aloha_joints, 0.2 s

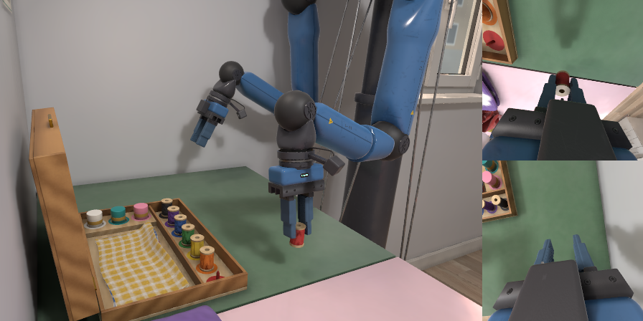R joints -2 -17 135 -1 -90 2, 410 -209 147, 46 0 -89, 0 -100 0, 38. L joints 7 -2 114 -11 -111 -101, 409 297 92, -1 17 -98, -100 0 1, 26. Torso joints 706. Base. Camera 814 795 410, -46 -84 -29, -88 47 5
[0.128, -0.031, 1.991, -0.188, -1.939, -1.769, 0.27, -0.028, -0.299, 2.349, -0.013, -1.576, 0.027, 0.41, 0.706, 0.000, 0.000, 0.000]

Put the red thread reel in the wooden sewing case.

[0.097, 0.089, 1.857, -0.185, -1.927, -1.735, 0.21, -0.028, -0.299, 2.350, -0.013, -1.576, 0.027, 0.41, 0.706, 0.000, 0.000, 0.000]
